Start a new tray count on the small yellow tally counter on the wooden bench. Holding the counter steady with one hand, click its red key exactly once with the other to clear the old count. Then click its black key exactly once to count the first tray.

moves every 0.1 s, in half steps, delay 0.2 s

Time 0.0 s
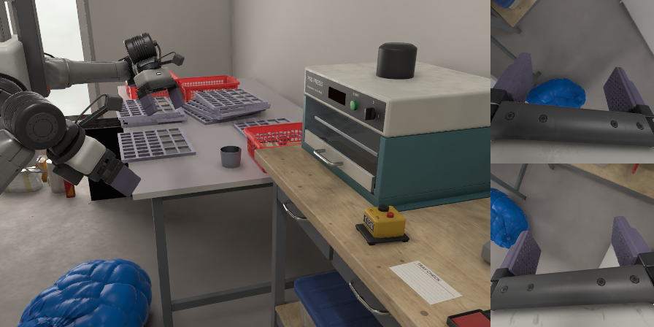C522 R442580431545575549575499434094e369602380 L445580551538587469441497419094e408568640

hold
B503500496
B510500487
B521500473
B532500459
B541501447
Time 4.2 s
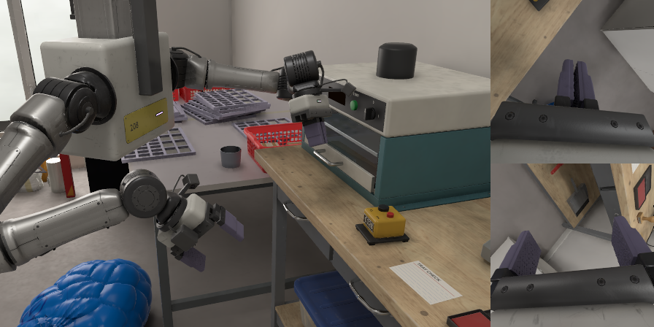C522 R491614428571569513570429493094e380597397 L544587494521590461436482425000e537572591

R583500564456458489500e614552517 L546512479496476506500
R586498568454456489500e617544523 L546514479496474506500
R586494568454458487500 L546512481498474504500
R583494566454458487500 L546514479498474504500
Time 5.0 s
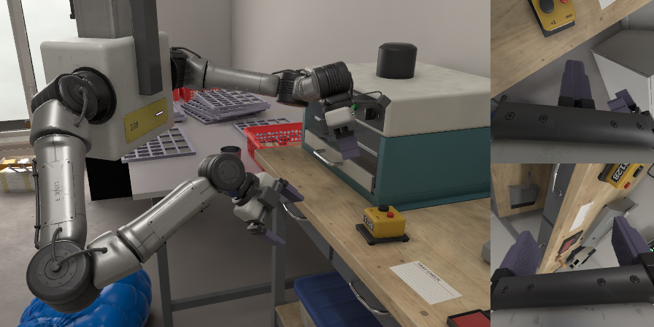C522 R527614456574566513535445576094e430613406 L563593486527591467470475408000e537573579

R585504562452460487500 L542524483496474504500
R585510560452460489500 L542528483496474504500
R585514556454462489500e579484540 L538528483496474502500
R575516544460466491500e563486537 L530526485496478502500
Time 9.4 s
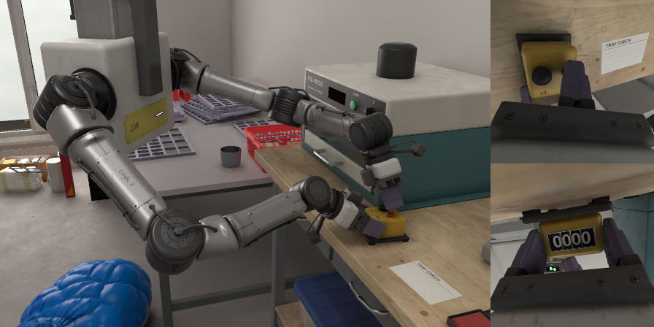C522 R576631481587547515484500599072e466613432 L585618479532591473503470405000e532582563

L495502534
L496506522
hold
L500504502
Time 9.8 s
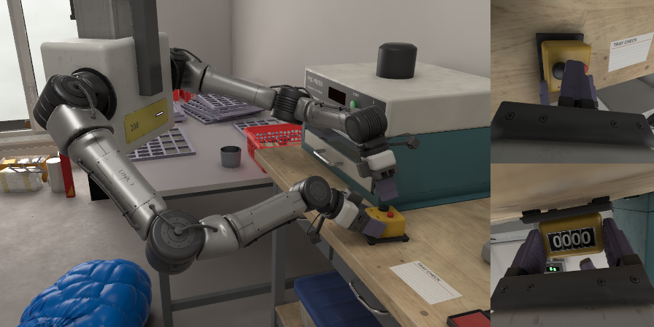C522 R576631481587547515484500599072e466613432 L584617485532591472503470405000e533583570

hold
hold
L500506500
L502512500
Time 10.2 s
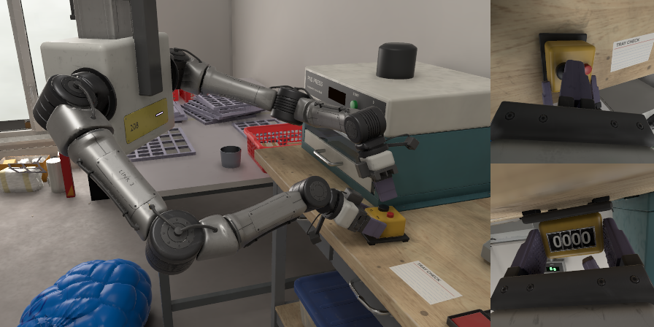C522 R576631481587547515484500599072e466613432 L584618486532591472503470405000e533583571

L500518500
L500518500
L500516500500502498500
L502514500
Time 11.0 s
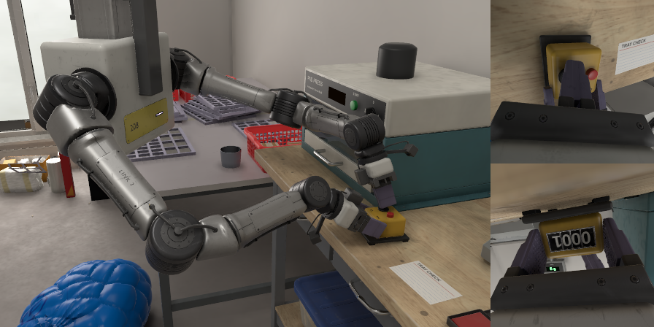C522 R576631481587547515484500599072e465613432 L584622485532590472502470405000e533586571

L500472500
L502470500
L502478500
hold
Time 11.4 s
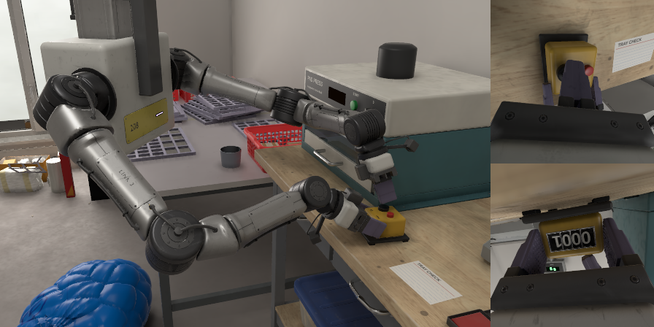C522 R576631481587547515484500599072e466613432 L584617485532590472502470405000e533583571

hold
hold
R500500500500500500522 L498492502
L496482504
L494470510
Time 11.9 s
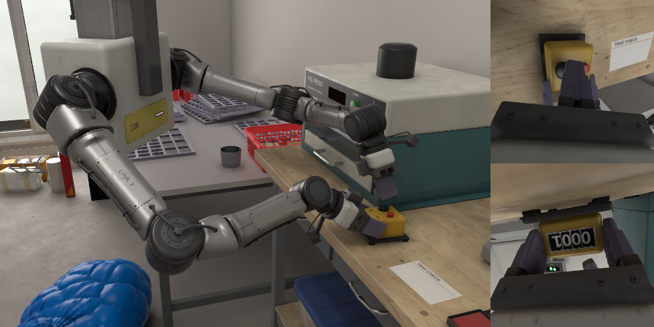C522 R576631481587547515484500599072e466613432 L584616485532590472502470405000e534583571

L494466514e508478518
L492462520
L488464522500498502500
L487468524
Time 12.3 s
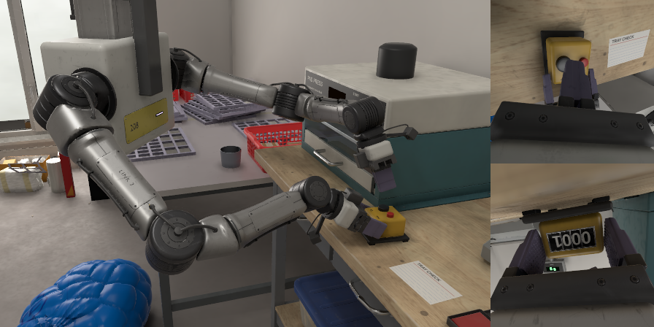C522 R576631481587547515484500599084e465613432 L583610488533590472502470405000e535579575

R498498500 L487468524
R488488498500500504500 L485468526
R472478497498500506500 L485470528
R454464493498500510500e483490468 L485474528
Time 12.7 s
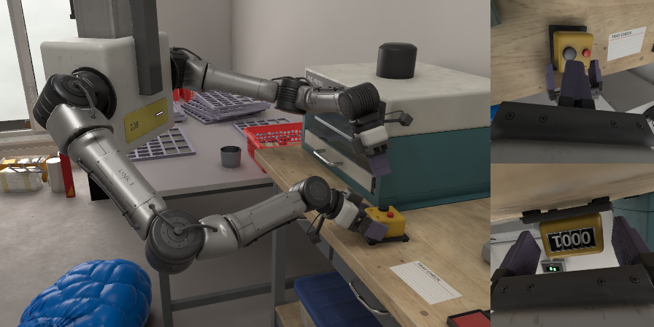C522 R575631481587547515484500599094e465613432 L581604492532591472503470405000e536578579

R440456491498500512500e479486460 L483474528500500500540
R436448489498500514500e481478458 L483472528502500500540
R436448489498500514500 L485464532498496498540
R444456497498500512500 L489464536496492494540
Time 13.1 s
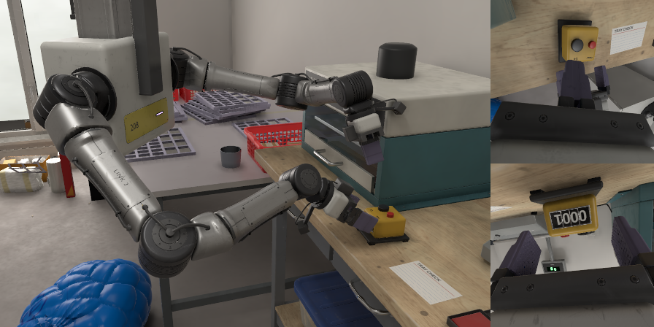C522 R567624479584553514484500599094e462611426 L577599497531591473501471404000e537576585

R454466501498500510500 L495468538494488492540
R466478505500500508500 L499472534492484490540
R478486504500500506500 L503476532490480488540
R490494508 L505480528488478486540
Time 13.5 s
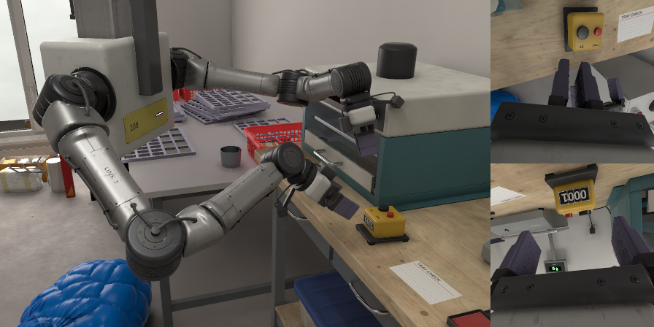C522 R555614476579560513484500599094e459606418 L574595500525593474496474403016e537573587

L507482528488478484540
L509482526486478484540
L509484526486476484540
L511484524486476484532
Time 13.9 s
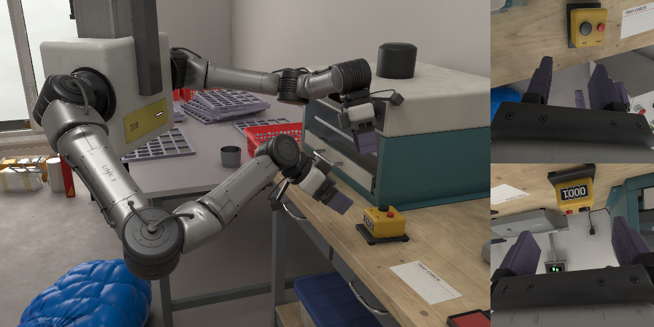C522 R552612476578562513484500599094e459604417 L573594501523594476495477403057e537572587

hold
R498504512 L509484526
R498504514
R498506516
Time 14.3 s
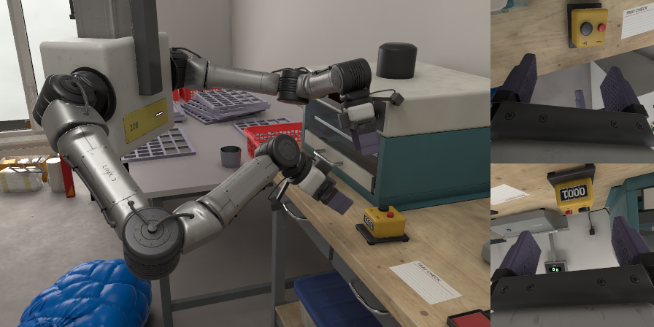C522 R552612476578562513484500599094e459604417 L573594501523594476495477403088e537572587

R498504516
hold
hold
hold
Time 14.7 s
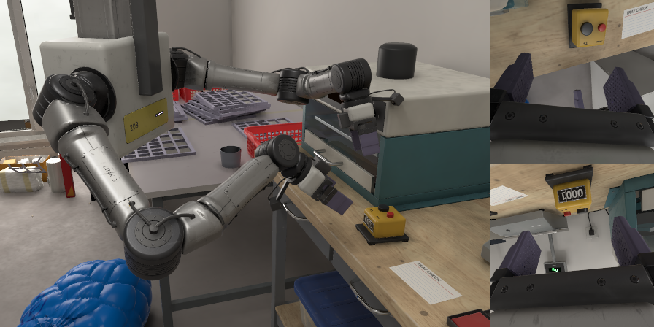C522 R552612477578562513484500599094e460605418 L573594501523594477495477403093e537572587

L512484510
L512484494
L507484470
R500502502 L499486450
L489490442
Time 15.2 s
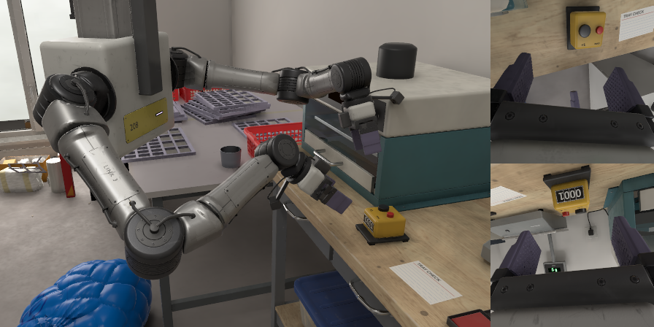C522 R552612478578562513484500599094e460605418 L574593500525594476498476403093e537572586

L487490448
L493494466
L496496480
L498498490
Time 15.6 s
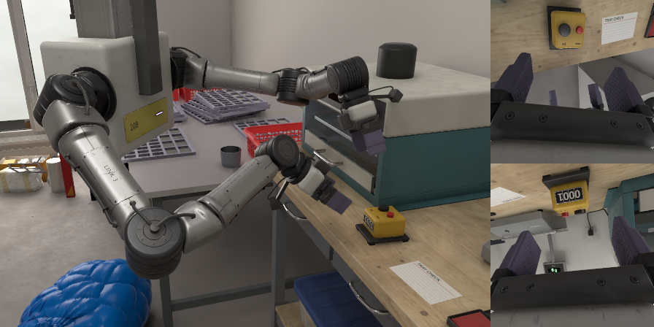C522 R552613478578562513484500599094e460605418 L572590489531591473503471404093e537571576

hold
hold
hold
hold
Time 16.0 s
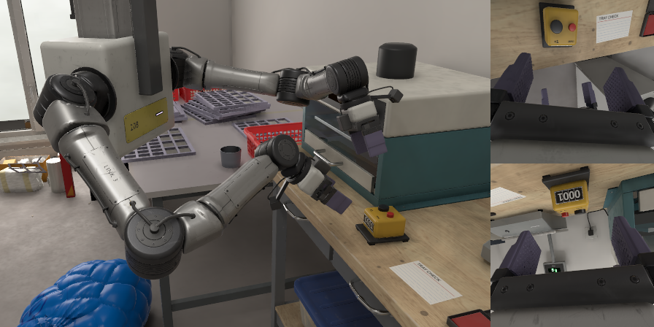C522 R552613478578562513484500599094e459605417 L572590487532591473503471404093e537571575

hold
hold
hold
hold
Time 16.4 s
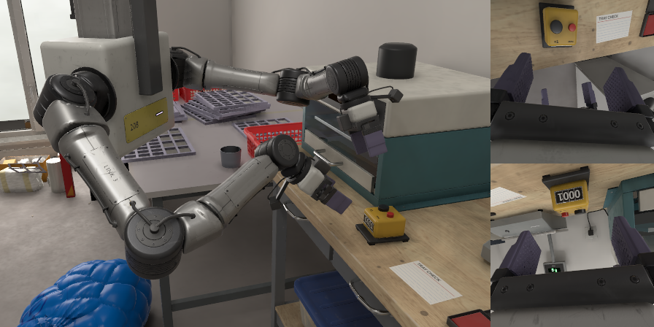C522 R552613478578562513484500599094e459605417 L572589487532591473503471404093e537571575

hold
hold
hold
hold
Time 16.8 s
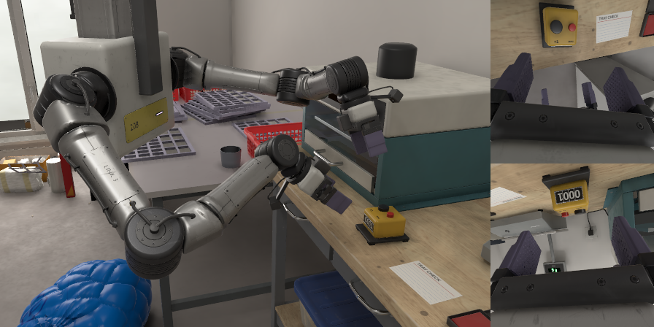C522 R552613478578562513484500599094e459605417 L572590487532591473503471404093e537571575

done
